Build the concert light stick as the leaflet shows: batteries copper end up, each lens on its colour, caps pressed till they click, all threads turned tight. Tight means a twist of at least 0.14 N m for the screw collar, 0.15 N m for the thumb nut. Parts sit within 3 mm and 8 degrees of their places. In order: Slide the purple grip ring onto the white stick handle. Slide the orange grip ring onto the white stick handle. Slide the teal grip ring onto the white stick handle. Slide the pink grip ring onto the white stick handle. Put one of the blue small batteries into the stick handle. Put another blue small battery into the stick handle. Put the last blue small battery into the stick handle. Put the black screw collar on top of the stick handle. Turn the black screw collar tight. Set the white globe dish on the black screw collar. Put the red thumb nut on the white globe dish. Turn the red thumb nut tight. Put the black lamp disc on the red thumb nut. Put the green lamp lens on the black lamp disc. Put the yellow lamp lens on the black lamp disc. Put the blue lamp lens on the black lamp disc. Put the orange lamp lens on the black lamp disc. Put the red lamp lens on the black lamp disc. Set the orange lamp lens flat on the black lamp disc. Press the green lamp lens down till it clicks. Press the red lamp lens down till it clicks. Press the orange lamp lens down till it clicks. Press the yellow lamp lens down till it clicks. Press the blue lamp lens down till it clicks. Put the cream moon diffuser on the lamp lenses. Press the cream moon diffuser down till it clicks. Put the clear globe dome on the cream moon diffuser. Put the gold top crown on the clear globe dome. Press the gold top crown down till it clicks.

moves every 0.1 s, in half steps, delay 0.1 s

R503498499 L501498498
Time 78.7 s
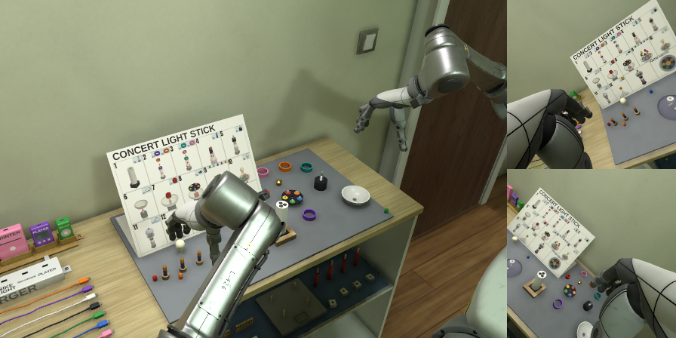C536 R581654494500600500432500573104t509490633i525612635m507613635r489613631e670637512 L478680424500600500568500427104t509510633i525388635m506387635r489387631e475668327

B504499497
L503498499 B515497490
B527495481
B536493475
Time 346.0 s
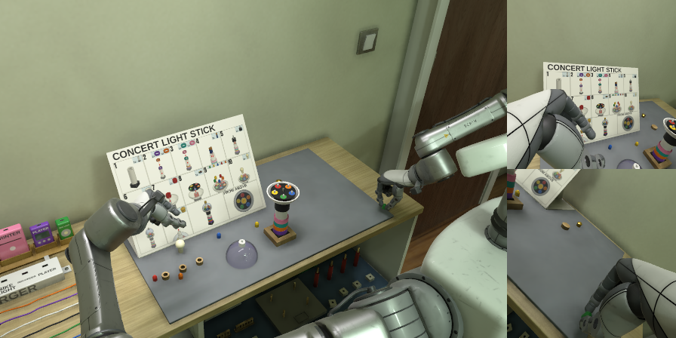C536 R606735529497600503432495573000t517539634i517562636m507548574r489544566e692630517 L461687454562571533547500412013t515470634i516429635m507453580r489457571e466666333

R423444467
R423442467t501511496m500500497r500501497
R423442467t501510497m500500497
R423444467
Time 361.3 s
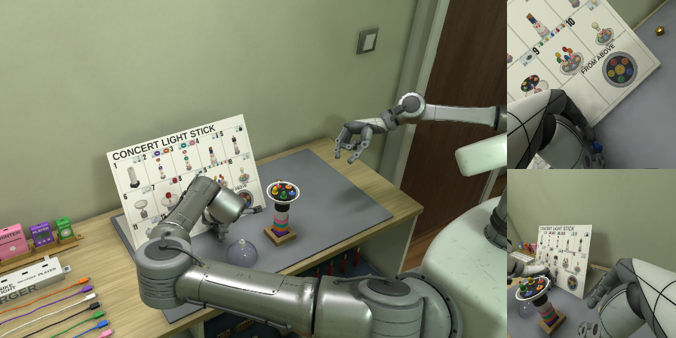C536 R571695532458571443420500560011t515531634i516571635m507547580r489543571e696659519 L481742499498600504539504408012t515469634i516429635m507453579r489457571e466666394

hold
hold
Lt500497501i500504501
hold
Lt501496501i501505500
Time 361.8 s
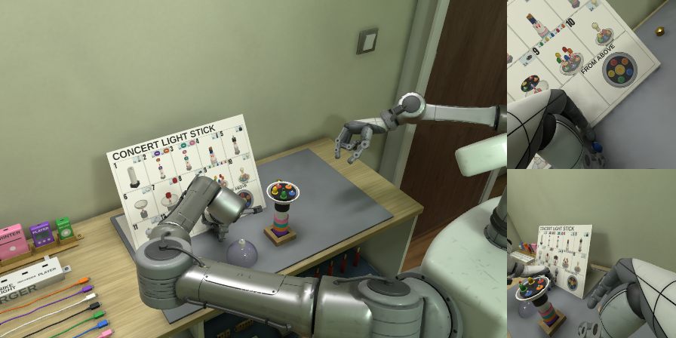C536 R571695532458571443420500560011t515531634i516571635m507547580r489543571e696659519 L481742499498600504539504408010t515468634i516431636m507453580r489457571e466666394

Lt501495500i501507499
Lt501495500i501507500
Lt501495500
Lt500497499i500502499
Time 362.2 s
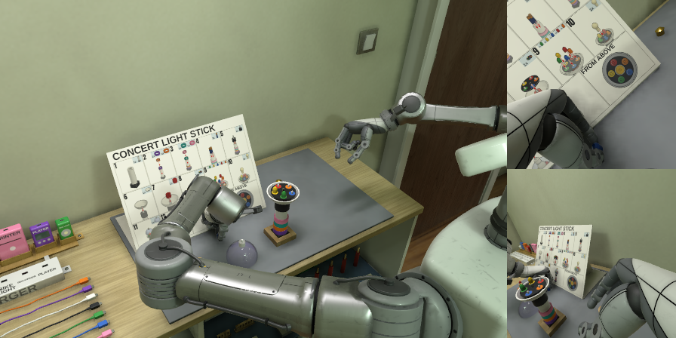C536 R571695532458571443420500560011t515531634i516571635m507547580r489543571e696659519 L481742499498600504539504408002t516464635i517437636m507453580r489457571e466666394

Lt501493498i501506497m500500499r500500498
Lt501489496i502510495m500500496r500500497
L501496498t501489496i502511496r500500497
L501476498t501489496i502511496m500500497r500500497
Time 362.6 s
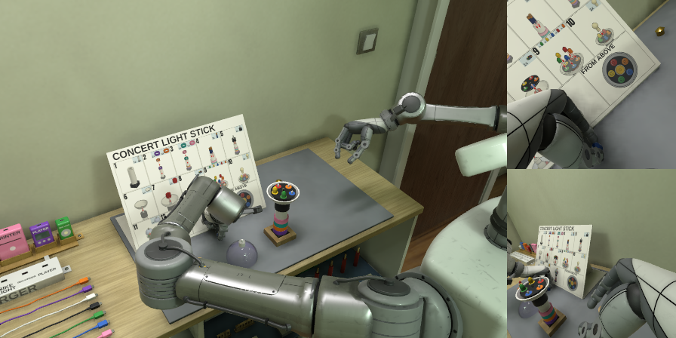C536 R571695532458571443420500560011t515531634i516571635m507547580r489543571e696659519 L481742499498600504539504408000t516462634i518438635m507453577r489457569e466666394

L501450498t501489497m500500497r500500497
L501424498t501489497m500500497r500500497
L500406496t501489497m500500497r500500497
L501396496t501489497m500500497r500499497
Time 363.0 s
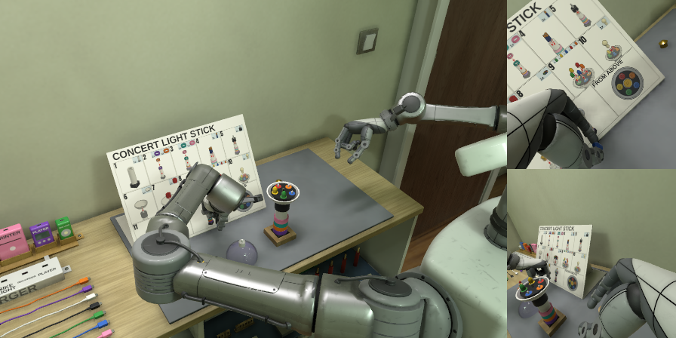C536 R571695532458571443420500560011t515531634i516571635m507547580r489543571e696659519 L481729499498600504539505408000t517462634i518438635m507453573r489457565e465661393

L501394498t501489497m500500497r500499497
L505398498t501489497m500500497
L514400497t501489497m500499497r500499498
L535404499
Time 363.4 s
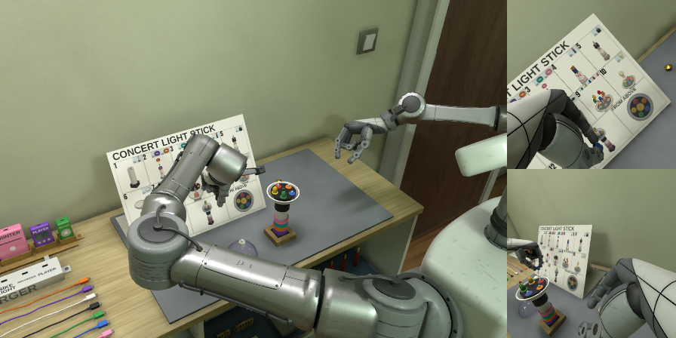C536 R571695532458571443420500560011t515531634i516571635m507547580r489543571e696659519 L482707499498600504539505408000t517462634i518438635m507453570r489456562e465649391

L554416500
L574434499t501489496m500499499r500498499
L589454499
L597476500
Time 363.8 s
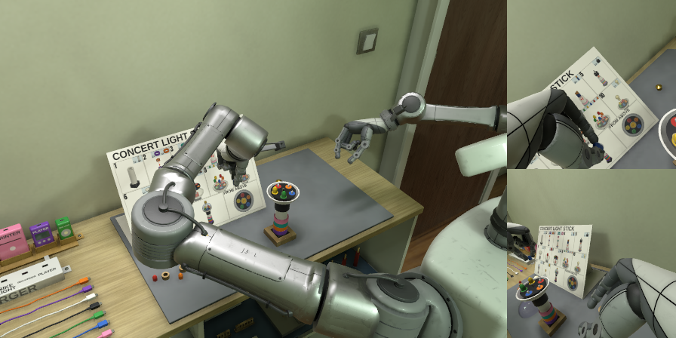C536 R571695531458571443420500560011t515531634i516571635m507547580r489543571e696659519 L495691499498600504539505408000t517461634i518438635m507451568r489454560e467640394

L601490500
L601496500
L602498498
L598502498
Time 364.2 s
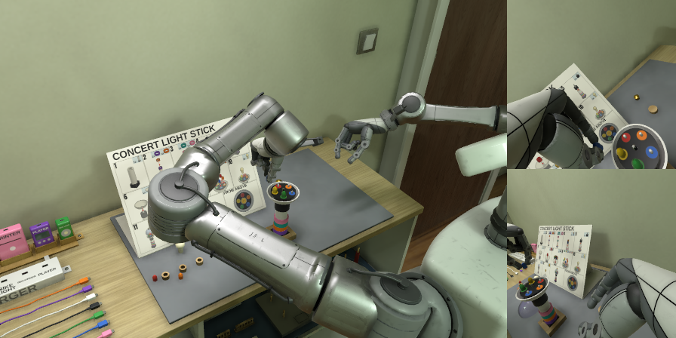C536 R571695532458571443420500560011t515531634i516571635m507547580r489543571e696659519 L517689500498600504539505408001t517461634i518438635m507451567r489453560e472636404

L584510499
L548524498
L514532497
L500522496
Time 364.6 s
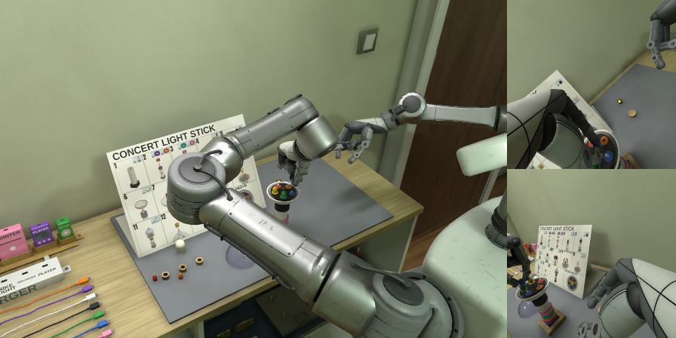C536 R571695532458571443420500560011t515531634i516571635m507547580r489543571e695659519 L532693500498600504539504408001t517461634i518438635m507451567r489453560e478635415

hold
hold
L501498498
hold
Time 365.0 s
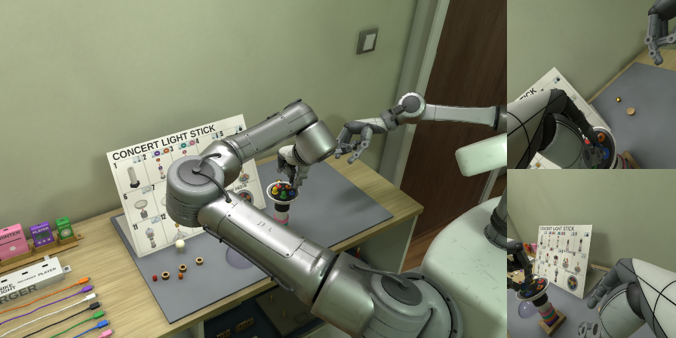C536 R571695532458571443420500560011t515531634i516571635m507547580r489543571e696659519 L532695500498600504539504408001t517461634i518438635m507451567r489453560e478637416

L497500497497500501500
L497504497497500503500
L499510497497500503500
L499514497
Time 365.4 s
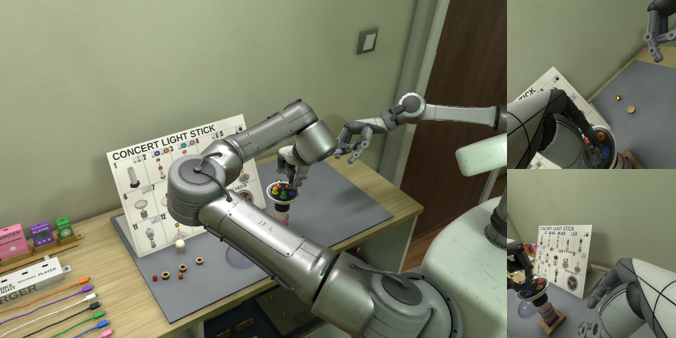C536 R571695532458571443420500560011t515531634i516571635m507547580r489543571e696659519 L531696500497600502539503408001t517461634i518438635m507451567r489453560e478637416

L499516497
L499514497
hold
hold
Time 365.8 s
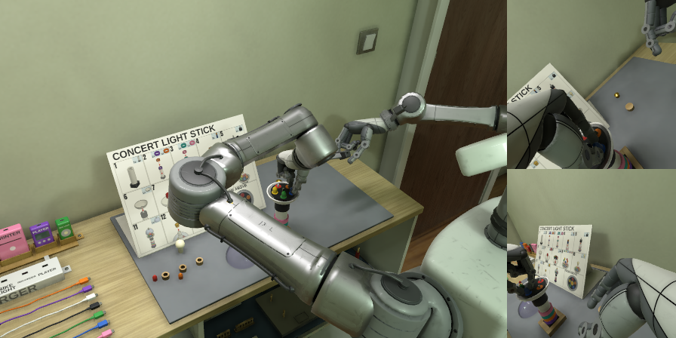C536 R571695532458571443420500560011t515531634i516571635m507547580r489543571e696659519 L531699500497600501539502408001t517461634i518438635m507451567r489453560e478638417

hold
Lt501495499i500506499
L499498497500502500500t500499500i500501500
L499498497500504500500t500501500i500499500
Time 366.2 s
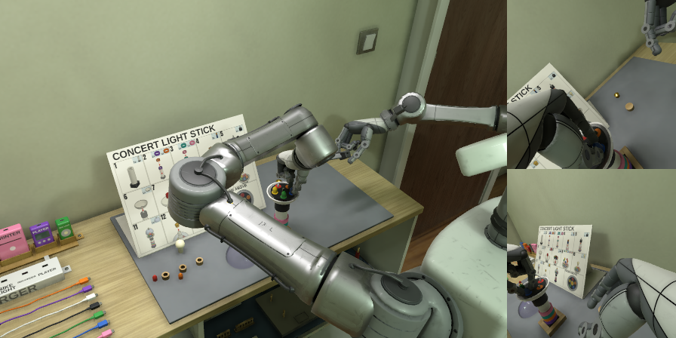C536 R571695532458571443420500560011t515531634i516571635m507547580r489543571e696659519 L531699500496600501539503408001t516462634i518438636m507451567r489453560e478638417

L499498497500504500500
L501496496t500501499i500499499
L500492496500502500500
L492476493t499505500i500495500m500500501
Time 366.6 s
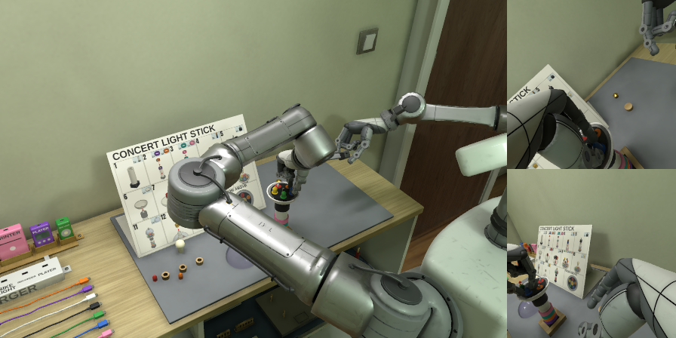C536 R571695532458571443420500560011t515531634i516571635m507547580r489543571e696659519 L531699500496600501537502407004t516464634i518436635m507451567r489453560e478638417

L480460486500498500500t499505500i499494500m500500502r500502505
L457458468503492499500m500502508
L433464452503488499500i499497500m500503507r500501506
L419478444500488500500m500501507r500501506
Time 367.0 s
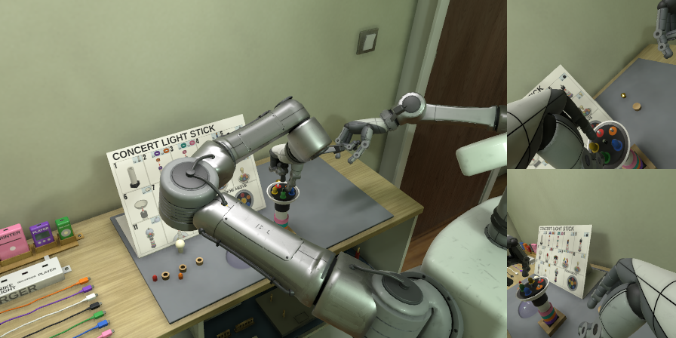C536 R571695532458571443420500560011t515531634i516571635m507547580r489543571e696659519 L524691495497600502540503408011t515468634i517430635m507453573r489455565e475635411

L415488442500488500500m499499504r500501505
L413496444500488500500m499499504r500501504
L415498444500488500500
L415498442500488500500m500500502
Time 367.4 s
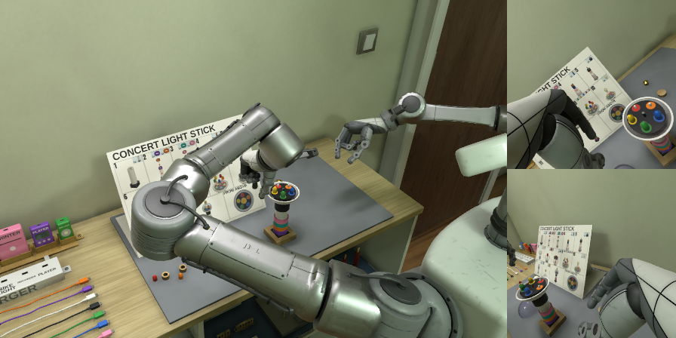C536 R571695532458571443420500560011t515531634i516571635m507547580r489543571e696659519 L506689483497600502548504412011t515469634i517429635m506453579r489456571e467634392

L415500442500488500500
L413500442500488500500
L413504442500486500500
L415510444500486500500e496500425
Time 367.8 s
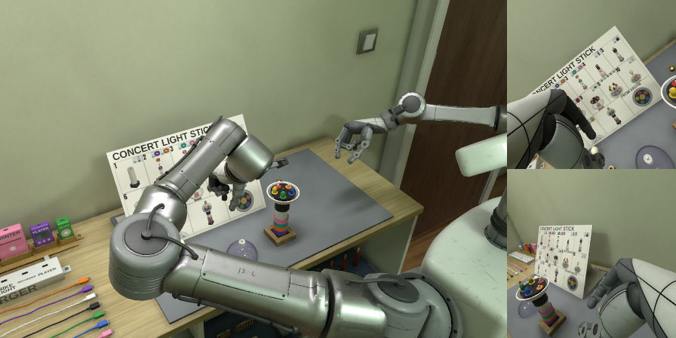C536 R571695531458571443420500560011t515531634i516571635m507547580r489543571e696659519 L487689471497600502556504417011t515469634i517429635m507453580r489456571e463634373

L418520446500486500500e499502433
L422536447500484500500
L429550452500484500500
L439564458502482501500
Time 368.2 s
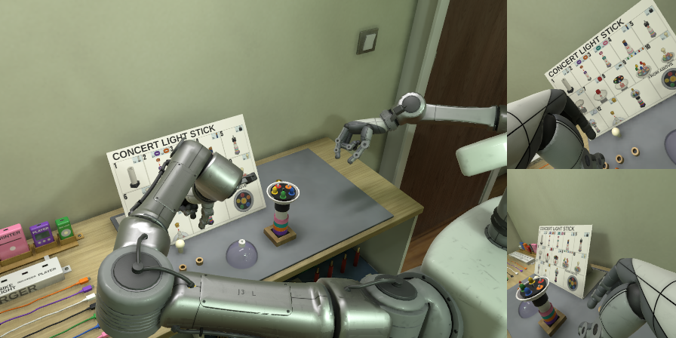C536 R571695531458571443420500560011t515531634i516571635m507547580r489543571e696659519 L470696460497600502565504424011t515469634i517429635m507453580r489456571e463635357

L449576465502482501500
L463588474500484500500
L475594481502484501500
L486596488501486503500
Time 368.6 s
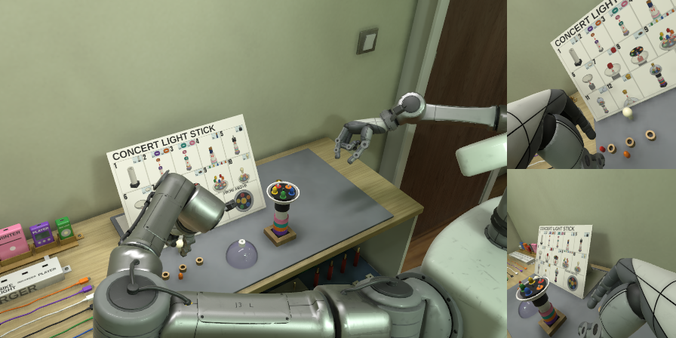C536 R571695531458571443420500560011t515531634i516571635m507547580r489543571e695659519 L459713453497600502574504433011t515469634i517429635m507453580r489456571e463641351

L493590495501488503500
L499570497502490501500
L503548499500494500500e497522525
L503524499
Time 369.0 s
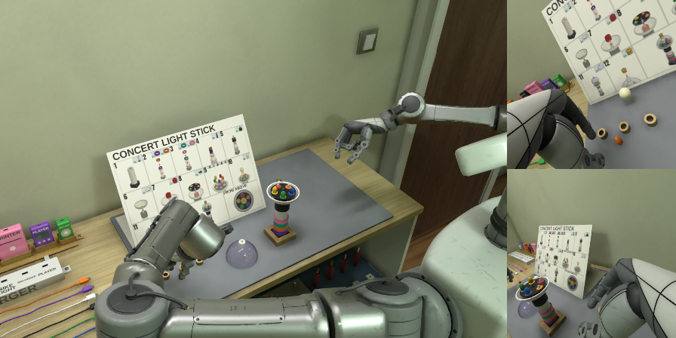C536 R571695532458571443420500560011t515531634i516571635m507547580r489543571e695659519 L458731452497600503579504439011t515469634i517429635m507453580r489456571e461650354

hold
hold
hold
L503506514
L503514529
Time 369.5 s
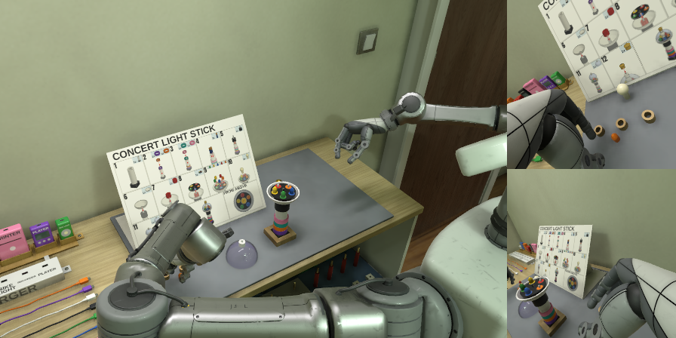C536 R571695531458571443420500560011t515531634i516571635m507547580r489543571e696659519 L458733452496600503580504440011t515469634i517429635m507453580r489456571e461651356

L504524534
L503530529
L502528516
L503524503
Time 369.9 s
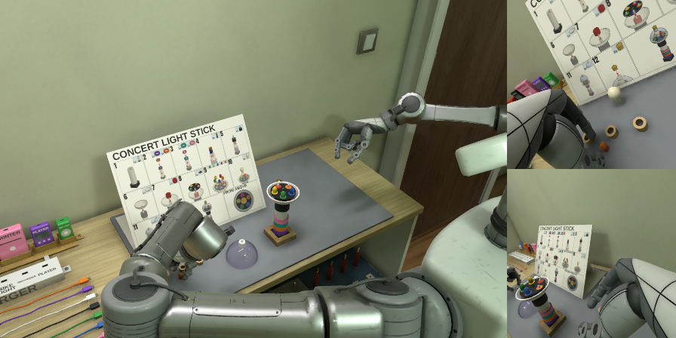C536 R571695532458571443420500560011t515531634i516571635m507547580r489543571e695659519 L458738459496600502580504440011t515469634i517429635m507453580r489456571e461655363

L501514498
hold
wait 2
Lt501497501i500503501
hold
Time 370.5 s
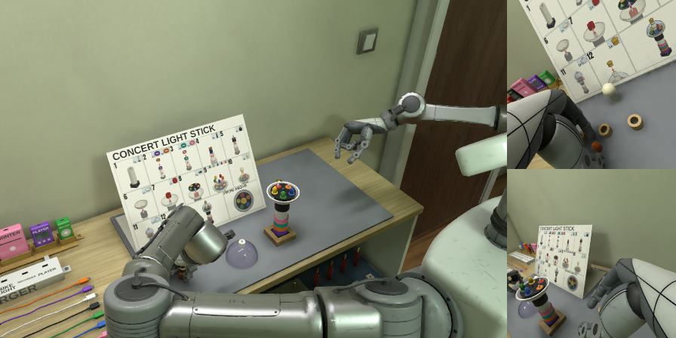C536 R571695531458571443420500560011t515531634i516571635m507547580r489543571e696659519 L458742460496600502580504440011t515469634i517429635m507453580r489456571e461658364

Lt501496500i500505500
Lt501495500i500507500
Lt501495500i501507500
Li501506500
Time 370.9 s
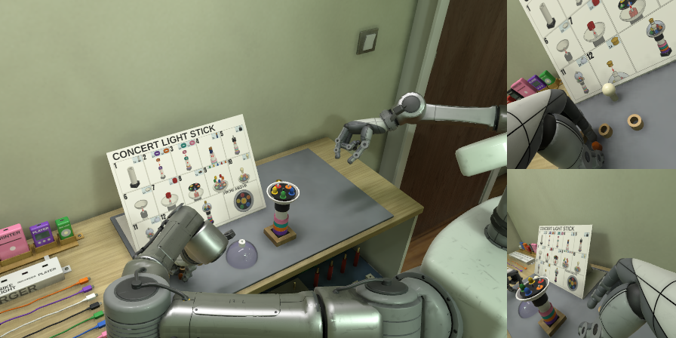C536 R571695531458571443420500560011t515531634i516571635m507547580r489543571e696659519 L458742460496600502580504440004t516464634i517434636m507453580r489456571e461658364

Lt500499500i500503499
Lt501495498i501507497m500500499r500500499
Lt501490496i502511496m500500496r500500497
L501494498t501487496i502511496
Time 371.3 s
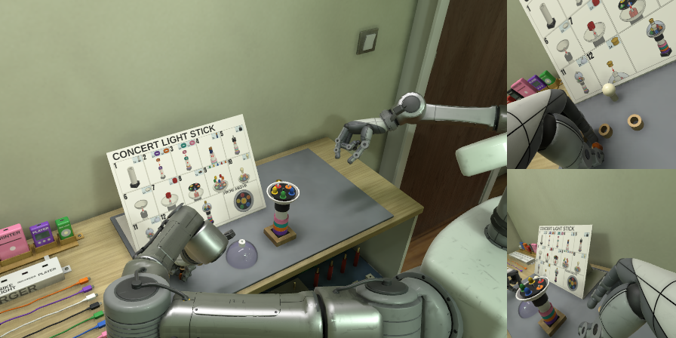C536 R571695531458571443420500560011t515531634i516571635m507547580r489543571e696659519 L458742460496600502580504440001t516463635i517438636m507453580r489456571e461658364

L501474498500498500500t501488496m500500497r500500497
L501450498t501489496m500500497r500500497
L501424498500498500500t501489496m500500497r500500497
L501406498500496500500t501489497m500500497r500500497
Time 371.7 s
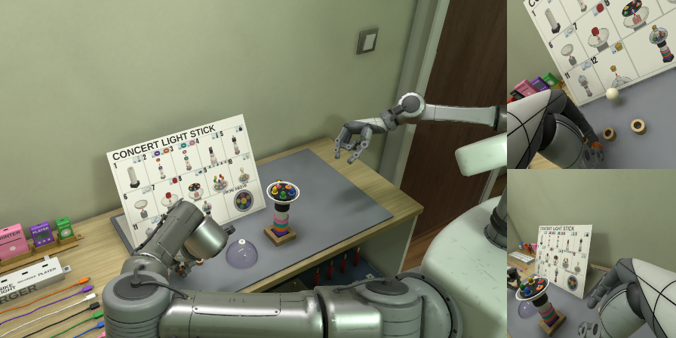C536 R571695531458571443420500560011t515531634i516571635m507547580r489543571e696659519 L458737460496600503580504440000t517462634i518439635m507453575r489456567e461655363

L503396499500494500500t501489497m500500497r500499497
L503396499500494500500
L506396502500494500500t501489497m500500497r500499497
L515398506500494500500
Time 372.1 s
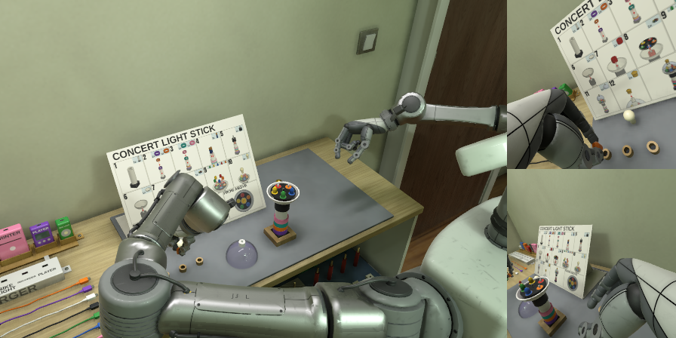C536 R571695531458571443420500560011t515531634i516571635m507547580r489543571e696659519 L459715460496600503582505444000t516462634i518439635m507452572r489455563e461645361

L530404516500494500500m500499497r500499498
L547416527498494499500
L564436540498494499500e508474572
L577456550500492500500e511478586
